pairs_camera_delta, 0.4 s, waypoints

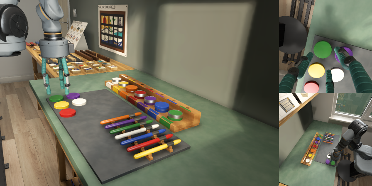R -326 -15 872, -2 93 36, -5 -36 93, 67. Base. Camera 1158, 5 -94 -34

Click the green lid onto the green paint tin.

position x=-18 y=-1 z=+3 rotation rx=+0.4 ry=-0.1 rz=+0.4 | base forward=+0 left=+0 turn_left=+0.0
